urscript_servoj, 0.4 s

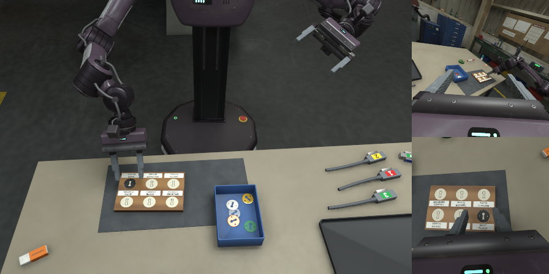R joints 50 30 -31 75 -71 -49 -93, 681 -218 818, 53 6 -85, 12 -99 0, 51. L joints -31 49 48 131 -44 23 -94, 456 266 1043, 70 -71 -7, -66 -68 32, 110. Torso joints 612. Camera 1166 -14 1529, -66 0 -75, -1 100 1
servoj([0.8713, 0.5282, -0.5464, 1.3172, -1.2366, -0.8625, -1.6214]) # right
rq_move(137) # right
servoj([-0.5374, 0.8511, 0.8452, 2.2918, -0.7652, 0.4013, -1.6455]) # left
rq_move(0) # left
set_torso([0.612])

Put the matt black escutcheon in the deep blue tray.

servoj([0.8265, 0.5278, -0.5533, 1.3083, -1.1535, -0.8584, -1.6872]) # right
servoj([-0.5383, 0.8504, 0.8442, 2.2915, -0.7648, 0.4013, -1.6472]) # left
